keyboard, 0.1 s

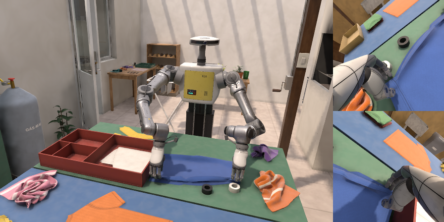R -21 750 1084, 7 97 23, -28 24 -93, 34, tips 14 26 135, 25 76 135, 7 76 136, -11 77 131. L 385 747 1073, 6 97 23, 28 -24 93, 34, tips 14 -25 134, 25 -76 135, 6 -76 136, -11 -77 131. Base. Camera 1595, 1 34 94, 100 -2 0

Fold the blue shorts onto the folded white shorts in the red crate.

R> r11 w1 k1 z2 thumb 0 -1 0 middle 0 1 0 ring 0 1 0 L> r9 w1 k1 index 0 -1 0 middle 0 -1 0 ring 0 -1 0
